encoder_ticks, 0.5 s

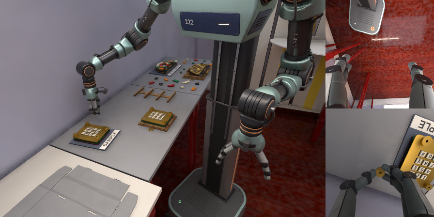R joints -10 46 86 46 -78 -48, 364 -508 77, 0 -1 -100, 70 71 -1, 10, tips 0 -15 145, 12 12 147, -12 12 146. L joints -28 4 128 4 -100 -75, 263 249 116, 0 0 -100, -21 98 0, 126, tips 0 75 145, 12 -74 147, -12 -74 147. Torso joints 924. Base. Camera 735 385 621, -59 -61 -53, -69 72 -6
1935,2575,3032,2575,1165,1502,10,0,-15,145,12,12,147,-12,12,146,1730,2099,3500,2092,915,1195,126,0,75,145,12,-74,147,-12,-74,147,924,0,0,2048

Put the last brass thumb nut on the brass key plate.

1756,2564,3263,2517,1178,1042,0,0,-3,140,12,0,143,-12,3,143,1730,2100,3500,2093,916,1195,126,0,75,145,12,-74,147,-12,-74,147,924,0,0,2048
